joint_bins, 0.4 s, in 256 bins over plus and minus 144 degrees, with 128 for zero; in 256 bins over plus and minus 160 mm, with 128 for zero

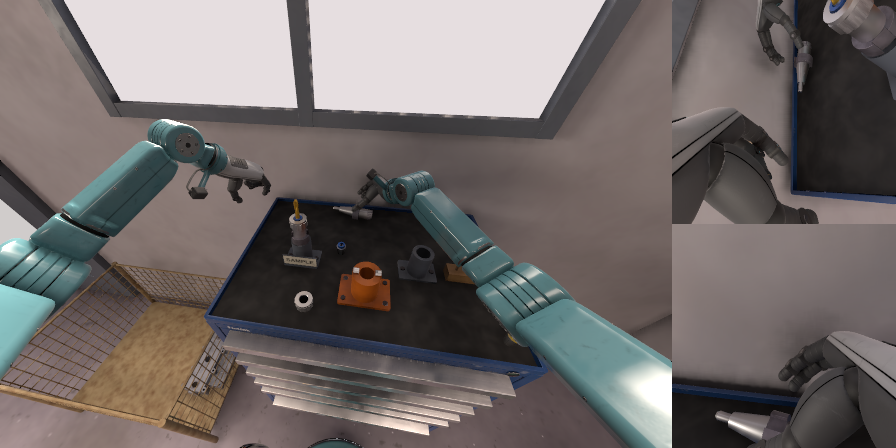R joints 62 9 -41 58 36 -48 60, 706 -45 72, 19 64 -74, 96 -28 0, 70, tips 15 4 125, 21 90 126, 4 88 125. L joints 70 39 -46 81 66 -70 -34, 627 250 136, 31 20 -93, -55 84 0, 34, tips 15 -13 124, 15 -81 125, 6 -43 74. Torso joints 375. Base. Camera 130 3 479, 75 3 -66, 4 -100 0

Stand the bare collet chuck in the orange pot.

127 127 128 124 128 132 126 156 128 131 128 128 126 128 128 123 128 128 128 128 128 128 128 128 90 128 128 128 128 128 128 128 128 128 128 128 128 128
